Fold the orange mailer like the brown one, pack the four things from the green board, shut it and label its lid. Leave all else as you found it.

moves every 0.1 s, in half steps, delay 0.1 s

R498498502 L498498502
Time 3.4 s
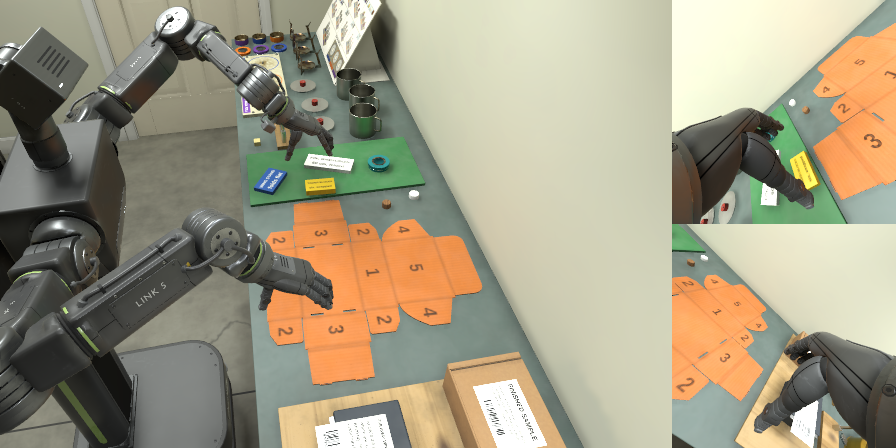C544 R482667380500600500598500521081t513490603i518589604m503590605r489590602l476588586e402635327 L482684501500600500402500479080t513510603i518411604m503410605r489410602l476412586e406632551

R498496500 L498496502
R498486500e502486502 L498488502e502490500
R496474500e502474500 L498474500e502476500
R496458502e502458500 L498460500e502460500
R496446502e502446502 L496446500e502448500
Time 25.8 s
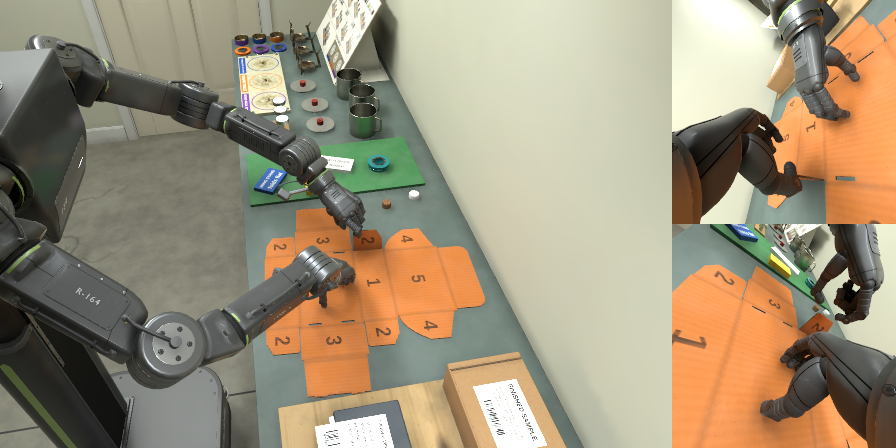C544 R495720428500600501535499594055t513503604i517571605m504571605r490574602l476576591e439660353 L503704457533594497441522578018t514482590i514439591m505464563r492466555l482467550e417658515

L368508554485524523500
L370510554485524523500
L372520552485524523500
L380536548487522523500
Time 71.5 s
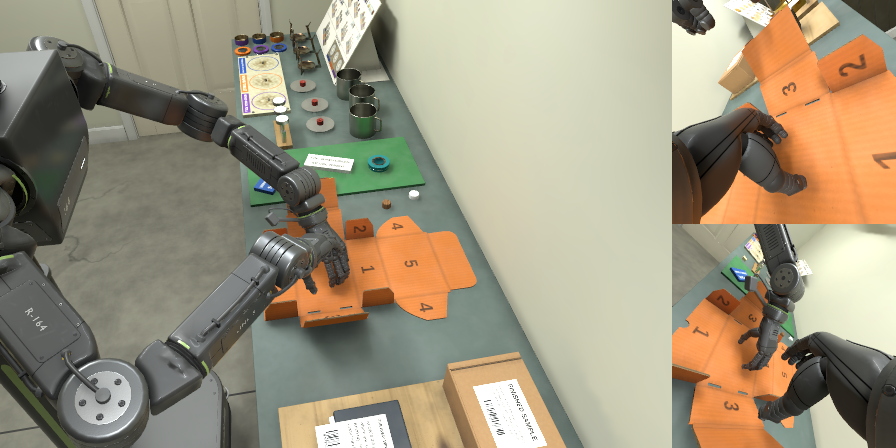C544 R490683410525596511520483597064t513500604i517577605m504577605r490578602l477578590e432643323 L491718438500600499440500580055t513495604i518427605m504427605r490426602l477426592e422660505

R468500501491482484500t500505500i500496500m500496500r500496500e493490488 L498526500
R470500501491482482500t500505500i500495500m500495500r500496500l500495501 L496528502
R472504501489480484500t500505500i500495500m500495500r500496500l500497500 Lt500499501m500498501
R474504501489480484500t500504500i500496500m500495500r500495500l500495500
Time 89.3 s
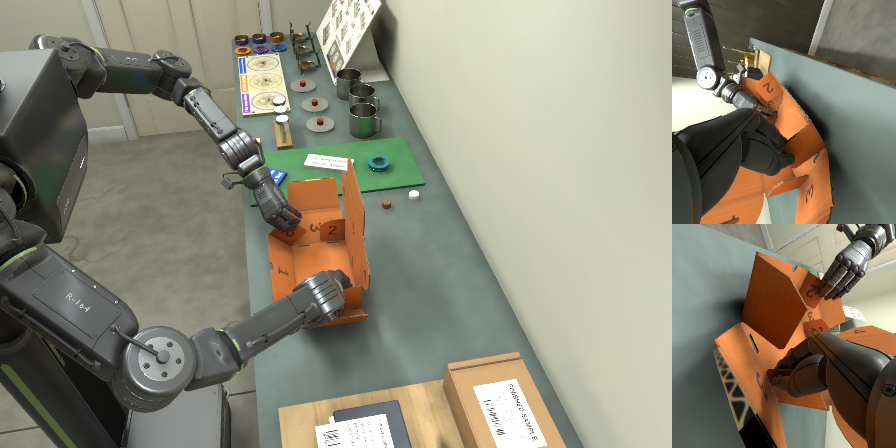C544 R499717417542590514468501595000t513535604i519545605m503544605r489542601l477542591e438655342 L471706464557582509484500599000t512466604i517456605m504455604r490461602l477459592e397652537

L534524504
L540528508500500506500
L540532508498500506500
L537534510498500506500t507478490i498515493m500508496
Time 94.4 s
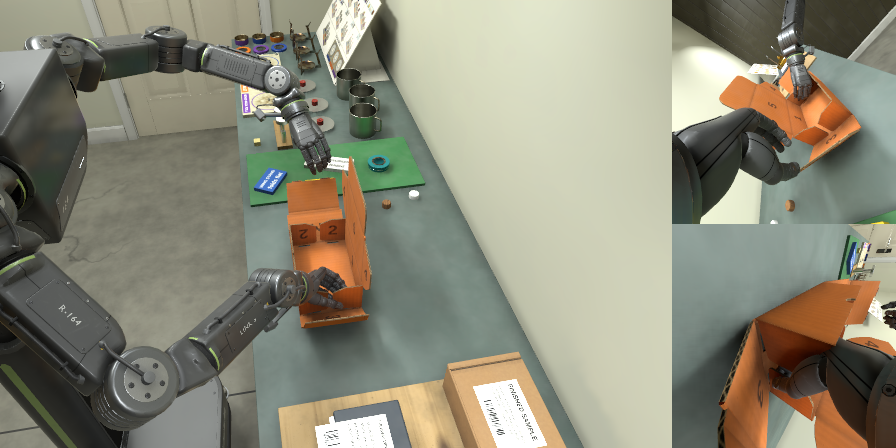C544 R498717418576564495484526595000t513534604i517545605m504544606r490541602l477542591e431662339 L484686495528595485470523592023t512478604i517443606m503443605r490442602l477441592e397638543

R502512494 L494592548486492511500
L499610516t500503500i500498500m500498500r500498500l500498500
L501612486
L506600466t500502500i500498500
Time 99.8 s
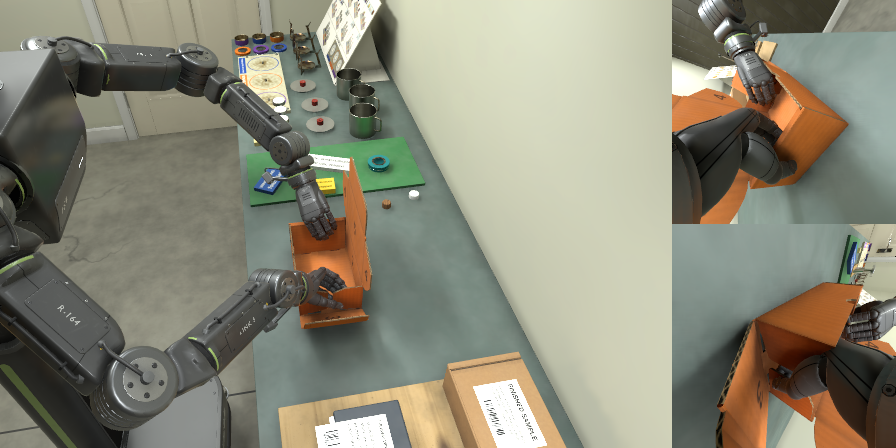C544 R498717418577564495485526595000t512533604i517545605m504543605r490540601l477542591e431662339 L488712465535594505485501599017t511475603i517446605m503445605r490448602l477446592e417643527

L498516504483498479500t504475490
L498518504481498475500t505475490i499516495m500505499r500504499l500502500
L498518506481496475500t505475490
L500520506481496473500r501505498
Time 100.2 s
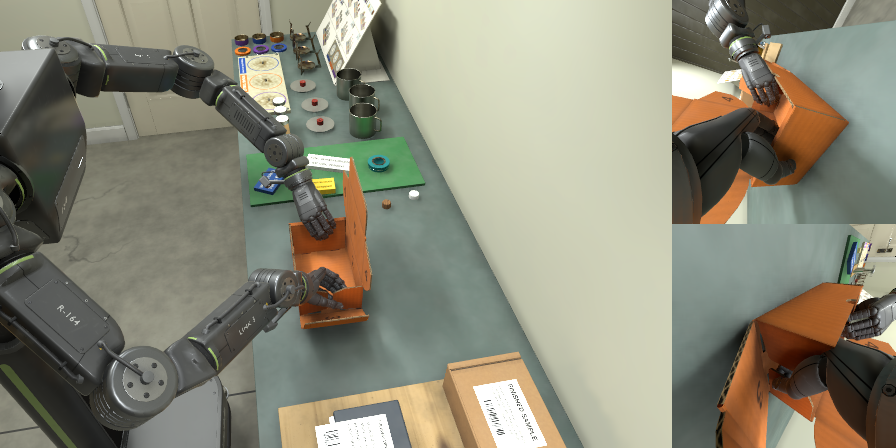C544 R498717418577564495485526595000t512533604i517545605m504543605r490540601l477542591e431662339 L488712465544590498484509598015t510473603i518446605m503446604r489447602l477446592e413646529

L502522506481496473500
L502524508481496475500
L504522508487496481500
L504520506m501506497r500505498l501502499
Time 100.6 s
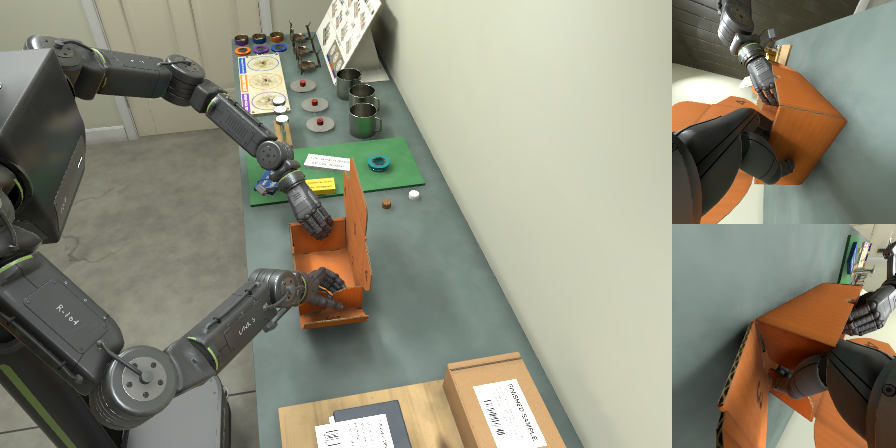C544 R498717418577564495485526595000t512533604i517545605m504543605r490540601l477542591e431662339 L488712465556582490485522596014t509472602i517445605m503445605r490446603l476447592e406653531

hold
hold
hold
hold
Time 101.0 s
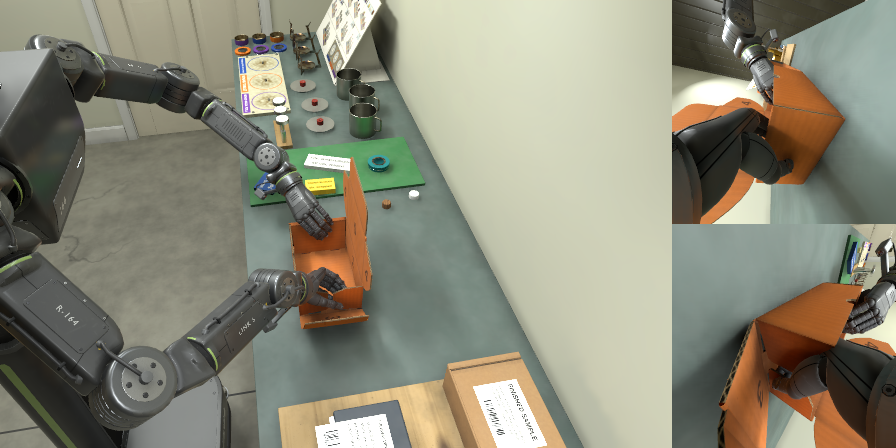C544 R498717418577564495485526595000t512533604i517545605m504543605r490540601l477542591e431662339 L488713465560579488485526595014t508471602i517445605m504444605r489445603l476446592e403656530

hold
L506516498506500510500t504488497i500509498m500504499r500503499l500501500
L508514494513502517500t500501500i500501500m500500501r500501500l499500500
L508512492519502525500i500499500m500499500r500499500l500499500e562438493
L508510490523502529500t500501500i500499500m500498500r500498500l500498500
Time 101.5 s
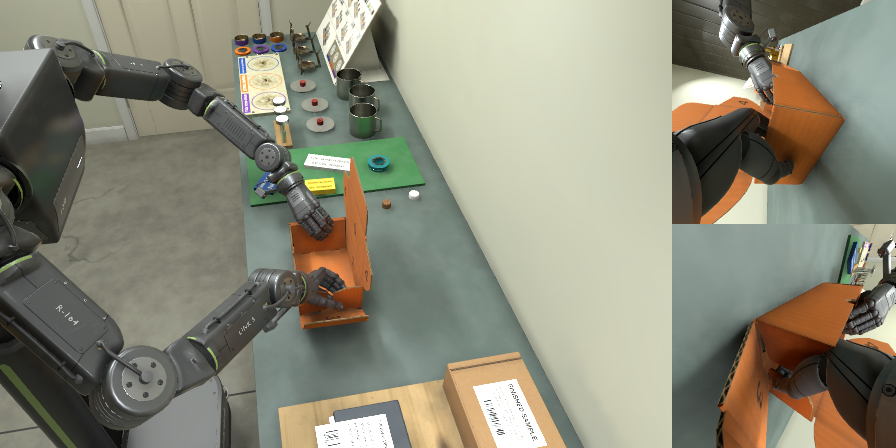C544 R498717418577564495485526595000t512533604i517545605m504543605r490540601l477542591e431662339 L488713465557582490485522596017t507473602i517443606m504443606r489445603l476446592e405654530

Rm500499500 L506502490525502529500t501500500i500498500m500498500r500497500l501497500
L502496490525502529500t501500500i500498500m500497500r500496500l500496500
Rt502519492i500491496m500496497 L501496488525502529500t503504501i500496500m500495500r500494499l501491500
L502496490523502527500t506502502i501502500m500504500r500506499l501504500
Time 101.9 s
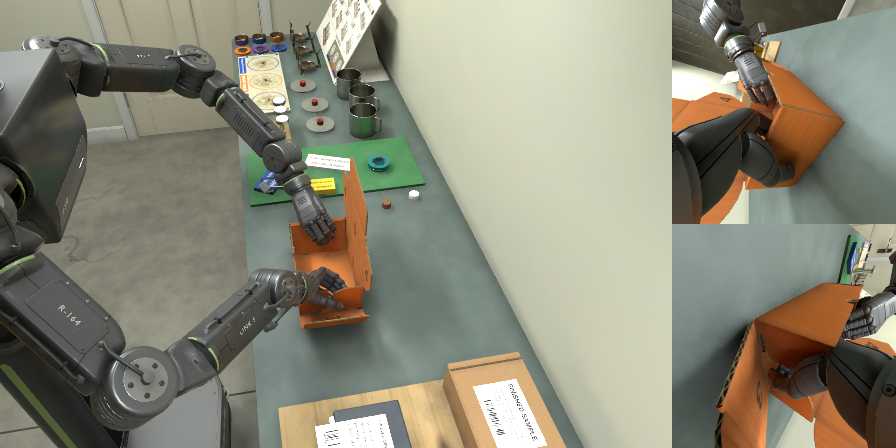C544 R498717418577564495485526595000t512533604i517545605m503543606r490540601l477542591e431662339 L489714464544590500484507598025t507478603i517440606m504441606r489441603l476442592e415645528

L502496492517500521500t506501501i501502500r500507499l501506500
L500498498i501502500r501506500l500505500
L498500500504500506500t502492499i500505499m500501499r501503500l500502500
Lt502479494i500510497m500503498
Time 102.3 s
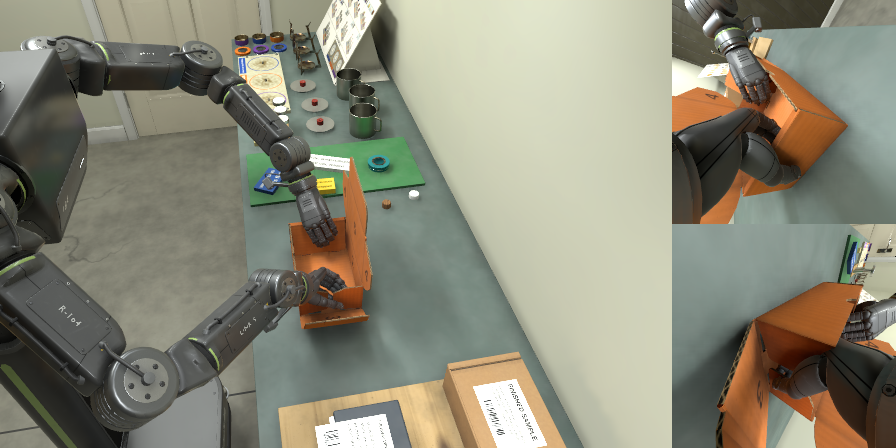C544 R498717418577564495485526595000t512533604i517545605m503543604r490540601l477542591e431662339 L489714463534594508484497599027t512482605i518440606m504443606r489446602l477445592e420641525

L498502502t503469489i499516495m500507497r500501500
Lt504467486i499516495m500508497
L500500498i499515495r500505498
L500500496t504470487i500515495m500507497l500501500
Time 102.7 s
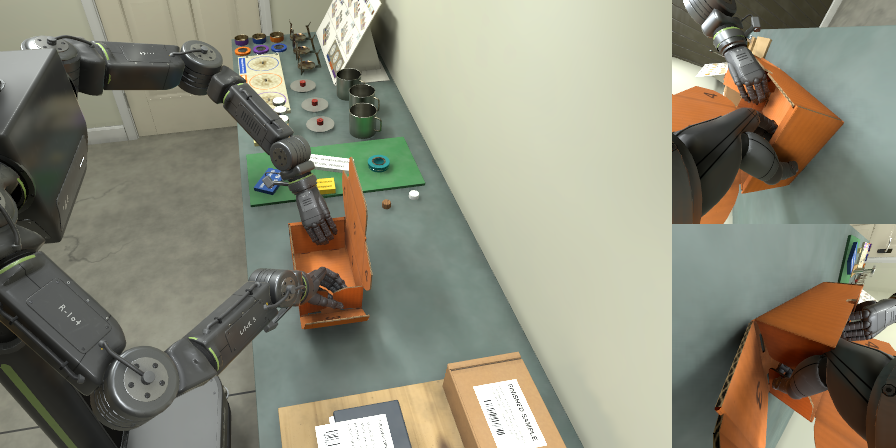C544 R498717418577564495485526595000t512533604i517545605m503543604r490540601l477542591e431662339 L488714464533594508484497599018t511476604i517445605m503446604r490447602l477446592e420641525

L500500498494500498500i500515495
Rm500497499 L500498500486500499500t503471487
L498498500480500497500m500506498
L498498500476500497500
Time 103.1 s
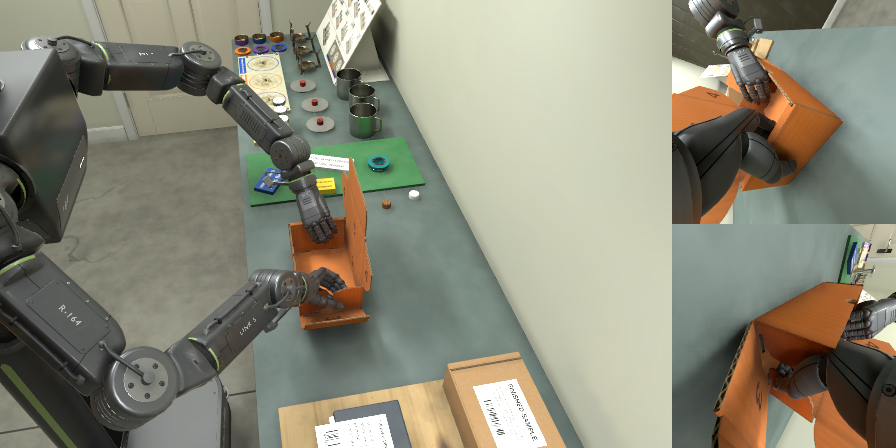C544 R498717418577564495485526595000t512533604i517545605m503543604r490540601l477542591e431662339 L488714464534594505484500599014t511473603i517447604m503447604r490449601l477447592e419642526

L498496500476500495500t503474488
L498496500474500495500r501504499
L498496500474500495500t504476490i500509497
L498496502474500495500t504478490r501505498
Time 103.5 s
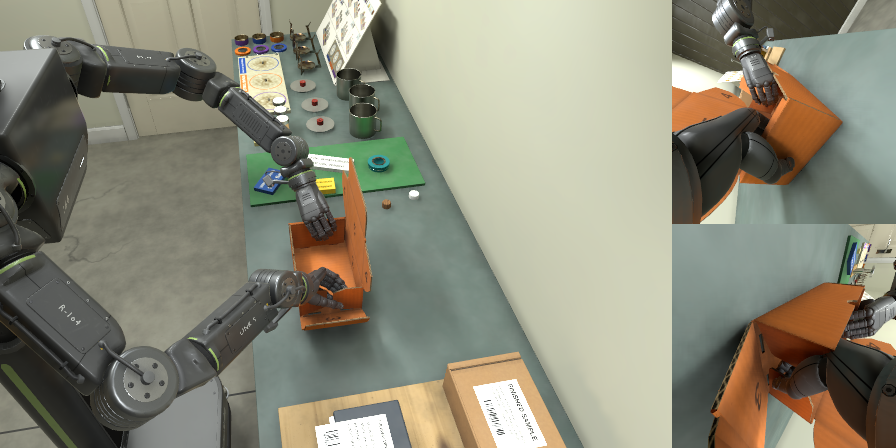C544 R498717418577564496484526595000t512533604i517545605m503543605r490539601l477542591e431662339 L488714465536593493485513598007t510470602i517451603m503449603r490449601l477447592e415646527

L498496502474500495500t504476490i500510497m501506499r500505498l500503500
L498496502476500495500l501504499
Lr500506498l501505499
Lm500506497
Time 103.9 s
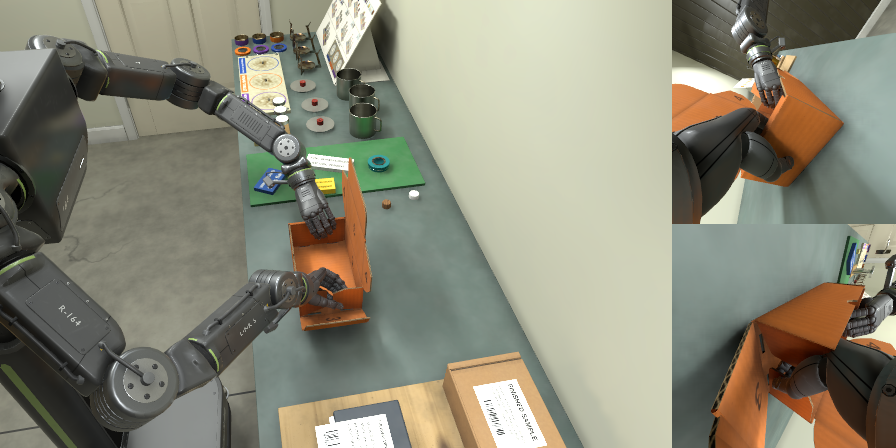C544 R498717418577564496484525595000t512533604i517546605m503543605r490539601l477542591e431661338 L488714465537591481485526595004t510469602i518453604m504451604r490449602l477446592e410652528

L500498500494498498500
Lr501507497
hold
Lt505476489
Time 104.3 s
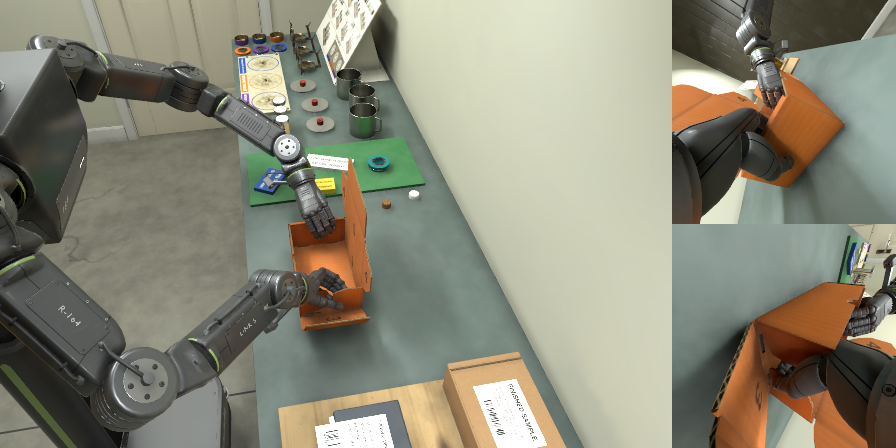C544 R498717418577564496484525595000t512533604i517546605m503543605r490539601l477542591e431661339 L488714465538590479485528595004t510469603i518453604m504451604r490449602l477446592e409654528

Lt504478490i499507497
L500502500502498494500t504481493i499505498m500505498r500506498
L500506500505496488500t503484494i499504499m500504498
L500512500509496484500t503485495i499503499e496496506
L500514500511494481500t503486495
L500514498511494481500t503488496i500503499m500504498
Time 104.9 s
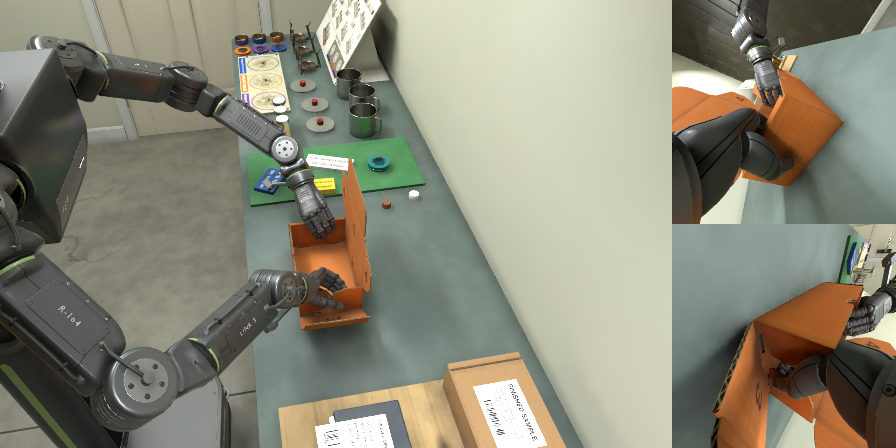C544 R498717418577564495484526595000t512533604i517545605m503543605r490539601l477542591e431662339 L488715466541589482486526595005t510469603i518452604m504451604r490449602l477446593e408654528

L502518498511494481500
L502520500511494481500t502490497i500503499
L502524500513494483500i500502499
L502526500513494483500
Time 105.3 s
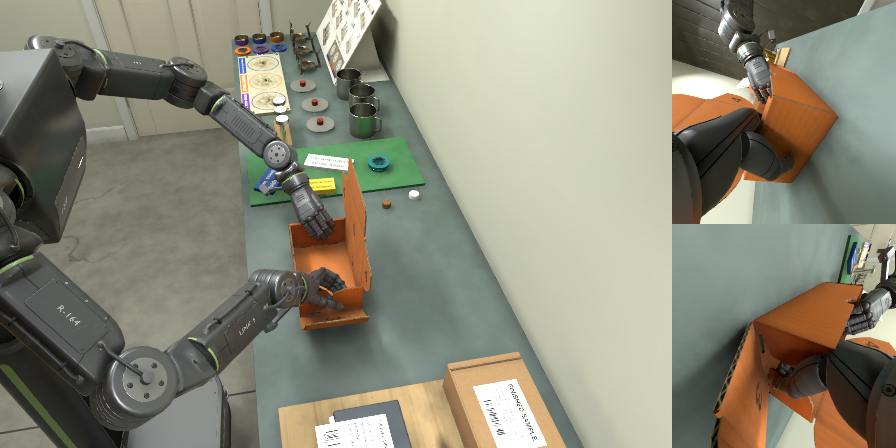C544 R498717418577564495485526595000t512533604i517546605m503543605r490540601l477542591e431662339 L488716466550586488486521597005t510468603i518452604m503450604r490449602l476446593e408652529

L502526500511496483500
Lt505487495i499505498m500502499r500502499l502503499
L500522500506498494500
Lm500502500
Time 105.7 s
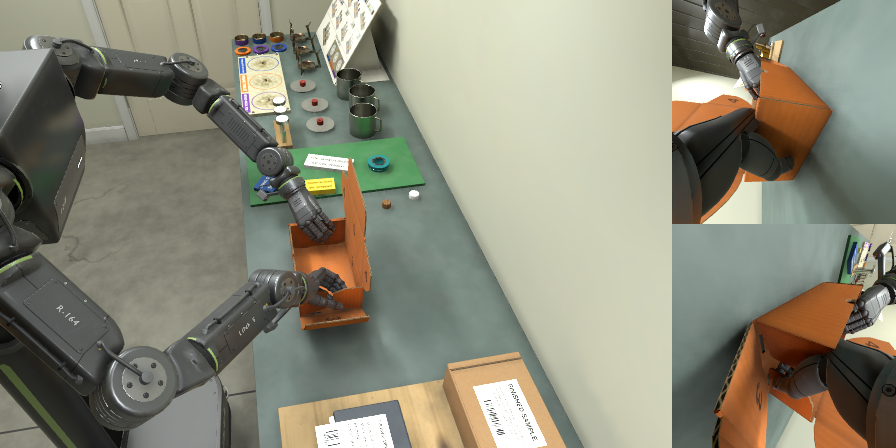C544 R498717418577564495485526595000t512533604i517546605m503543605r490540601l477542591e431662339 L489716466557582494485517597005t510469603i518452604m503450604r490449602l476447592e409650530

Lt504488496r500502499
Ll501503499
Rt501518493i500489496m501497499
Rt501513495i500492497m501498499 Lt504485495i500507498m500504499
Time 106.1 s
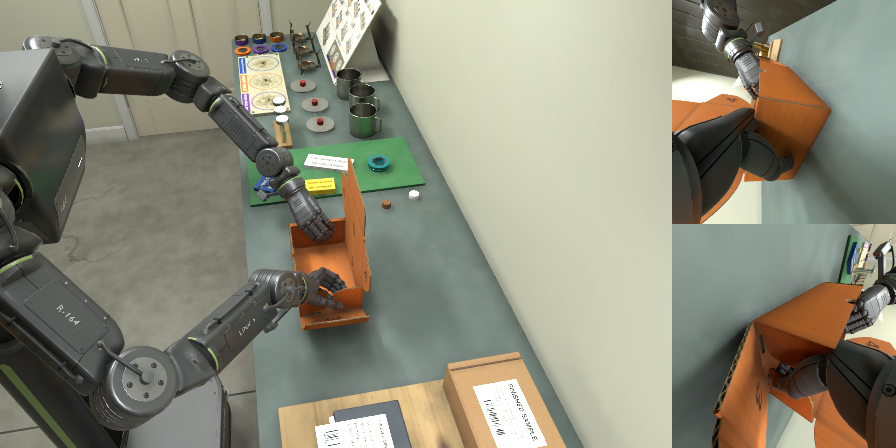C544 R498717418577564495485526595000t512533604i517546605m503543605r490540601l477542591e431662339 L489717466557582495485516597005t510468602i517451604m503450604r489448602l476446592e410649530

R502510498t500505499i500497499m500499500 Lt505479491i500510496m500505498r500503499
R502508498t500499500i499500500m499500500r500501500l500501500 Lt505478490i500511496
Rt500499500i499502500m499501500r500502500l500502500 Lt506477489i500512495m500507497
Rt500499500i499502500m500502500r500503500l500503500
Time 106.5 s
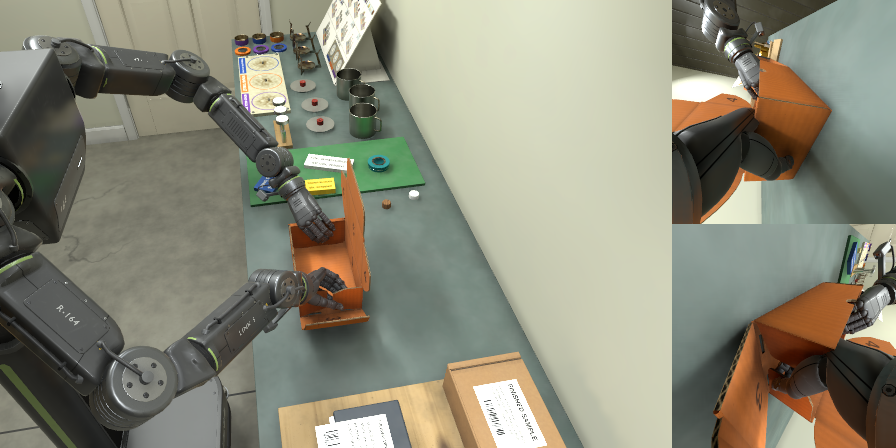C544 R498717418577564495485526595000t513532605i518546606m503543605r490540601l477542591e431662339 L489717466557582495484516597004t510467602i517452604m503450605r489448602l476446592e410649530

R502506498t500499500i500503500m500503500r500503500l500503500
Rt500495500i500506500m500508500r500507500l499507500
R502506498t500493499m500509500r500508500l500507500
Rt500493499r500508501l498509500
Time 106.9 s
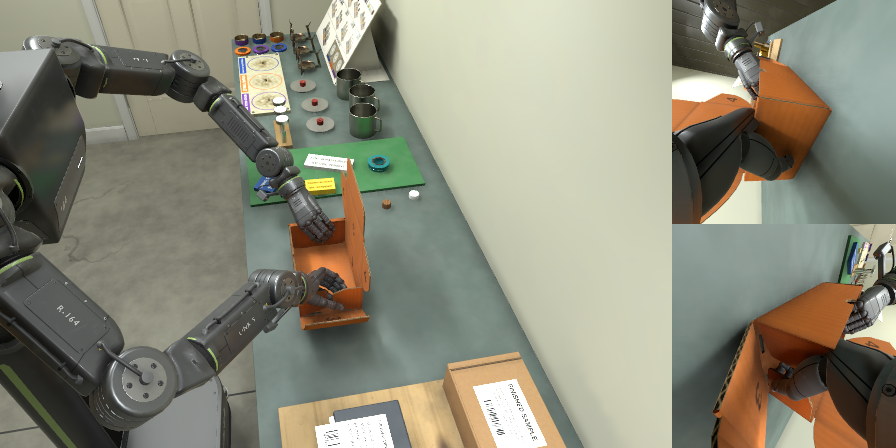C544 R498717418577564495485526595006t513529605i517549606m503547605r490544601l477546591e431662339 L489717466557582496484516597004t510467602i519452604m503450604r489448602l476446592e410649530

Rt500494499i501502500m501503500r500507501l500507500
hold
R502506498
hold
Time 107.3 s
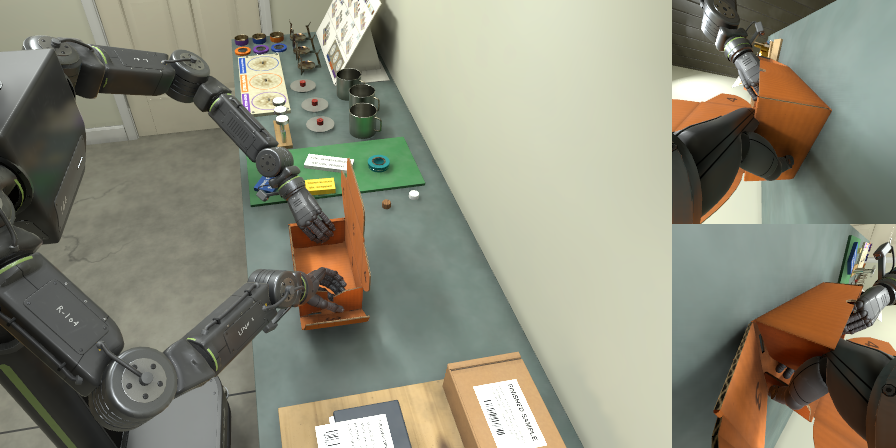C544 R498717418577563495485526595019t512522604i518553605m503553605r490553602l477555591e431662339 L489717466557582496484516597004t510467602i519452604m503450604r489448602l476446592e410649530

R502500498t500499500i500501500m500502500r500502500l500501500
R502468498
R502432496502500500500i500502500m500502500r500502500l500502500
R503402488506502508500t500500501
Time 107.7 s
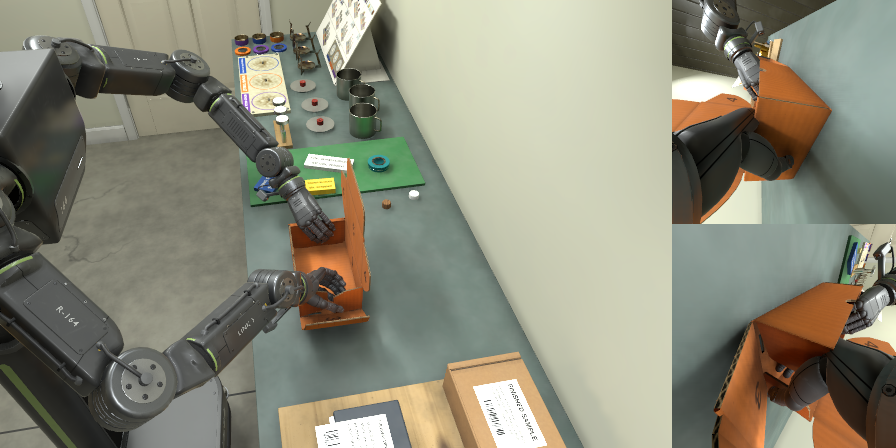C544 R498716417577563495485526595021t512521604i518554605m503555605r490555602l477556591e431662339 L489717466557582496484516597004t510467602i519452604m503450604r489448602l476446592e410649530

R503394476513504519500t500502501
R506406464517506531500
R506422456524506539500r500501500
R508434452526506543500
